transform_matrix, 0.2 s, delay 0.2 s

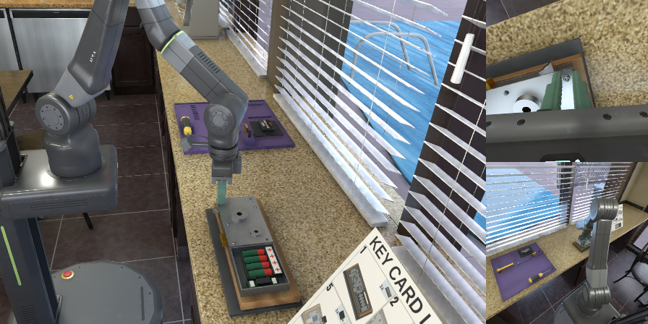R 439 -309 938, 0 0 -100, 22 98 0, 14. Base. Camera 261 -1140 1544, 23 83 -51, 97 -24 5
matrix: -0.976 0.216 0.000 0.439 0.216 0.976 0.003 -0.309 0.001 0.003 -1.000 0.938; gripper: 0.014
base: 0.000 0.000 0.000

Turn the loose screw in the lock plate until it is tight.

matrix: -0.776 -0.631 -0.003 0.439 -0.631 0.776 0.003 -0.309 0.000 0.004 -1.000 0.938
